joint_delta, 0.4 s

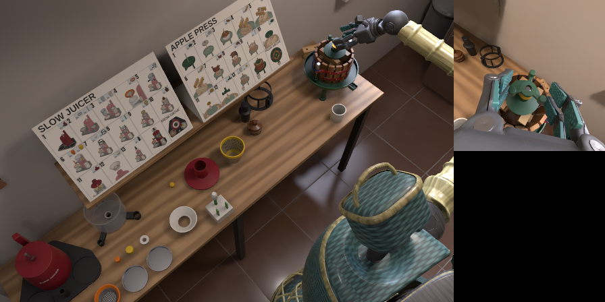R joints 113 80 78 96 -73 -53 -16, 806 -541 1053, 66 37 -66, 49 -87 1, 70. Torso joints 527. Base. Camera -47 446 2323, 45 -22 -87, -52 -85 -5

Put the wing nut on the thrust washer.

R527506477561332510745485 B500500500
